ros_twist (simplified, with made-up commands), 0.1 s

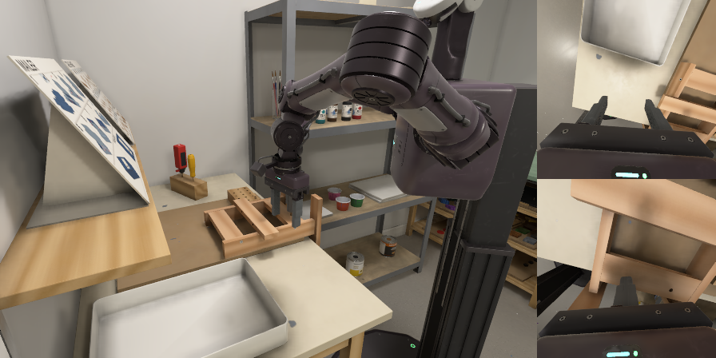R 435 -83 100, -2 -3 -100, 87 -50 0, 0. L 405 197 218, 0 -1 -100, 77 -64 1, 66. Base. Camera 294 861 574, 21 -91 -36, -97 -22 -1

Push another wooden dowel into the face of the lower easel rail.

right_twist: {linear: {x: 0.003, y: 0.000, z: 0.048}, angular: {x: 0.00, y: 0.00, z: 0.00}}
right_gripper: {position: 0.000}
left_twist: {linear: {x: 0.005, y: 0.001, z: -0.003}, angular: {x: 0.00, y: 0.00, z: 0.00}}
left_gripper: {position: 0.066}
cmd_vel: {linear: {x: 0.000, y: 0.000}, angular: {z: 0.00}}
